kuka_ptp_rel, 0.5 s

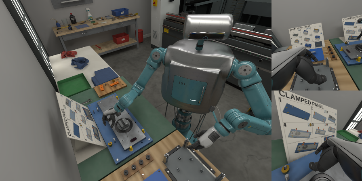R joints 24 24 -10 107 -13 -102 95, 517 -385 85, 40 4 -91, 10 -100 0, 20, tips 15 22 124, 15 71 125, 6 44 74. L joints 37 41 -31 126 53 -75 53, 441 114 173, -10 -49 -87, -98 19 1, 37, tips 15 -11 124, 15 -82 126, 6 -44 74. Torso joints 365. Base. Camera 868 83 828, -64 -42 -65, -50 86 -7

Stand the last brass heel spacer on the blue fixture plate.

R: PTP_REL {A1 -26.28, A2 8.81, A3 23.62, A4 18.73, A5 12.54, A6 3.62, A7 -3.90}
R: GRIP(20.4)
L: PTP_REL {A1 0.06, A2 0.00, A3 0.02, A4 0.02, A5 0.03, A6 -0.06, A7 0.03}
L: GRIP(37.3)
